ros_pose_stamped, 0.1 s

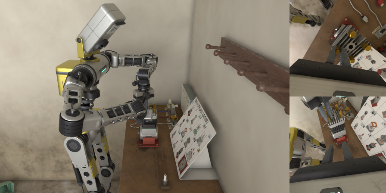R 350 -131 250, 1 77 -64, 100 -1 0, 28. L 325 41 225, 0 0 -100, 82 58 0, 16. Base. Camera 522 -1214 830, -14 91 -38, 99 15 1
right_pose: {position: {x: 0.3499, y: -0.1307, z: 0.2500}, orientation: {x: -0.642, y: -0.639, z: -0.300, w: 0.298}}
right_gripper: {position: 0.0282}
left_pose: {position: {x: 0.3253, y: 0.0410, z: 0.2248}, orientation: {x: -0.460, y: -0.888, z: -0.001, w: 0.002}}
left_gripper: {position: 0.0163}
base: {forward: 0.0000, left: 0.0000, turn_left: 0.000}

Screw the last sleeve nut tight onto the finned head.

right_pose: {position: {x: 0.3503, y: -0.1308, z: 0.2501}, orientation: {x: -0.643, y: -0.639, z: -0.300, w: 0.298}}
left_pose: {position: {x: 0.3266, y: 0.0411, z: 0.2249}, orientation: {x: -0.557, y: -0.831, z: -0.001, w: 0.002}}
left_gripper: {position: 0.0003}
base: {forward: 0.0001, left: 0.0000, turn_left: 0.000}
